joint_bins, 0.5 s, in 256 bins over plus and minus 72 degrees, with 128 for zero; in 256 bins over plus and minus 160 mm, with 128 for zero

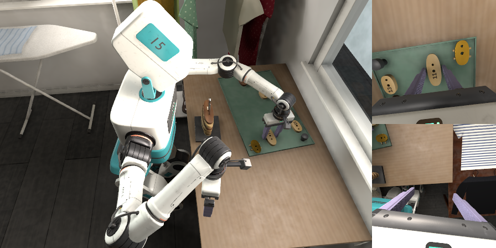R joints 153 66 -113 108 -55 115 -135, 321 -339 1092, 0 0 -100, 0 -100 0, 128. L joints 96 6 -108 43 -73 83 -36, 614 99 822, 0 0 -100, -95 -32 0, 54. Torso joints 265. Base. Camera 299 -639 1866, -9 59 -80, 99 13 -2

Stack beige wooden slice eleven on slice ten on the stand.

128 128 128 128 128 128 128 255 128 128 128 128 128 128 128 60 128 128 128 128
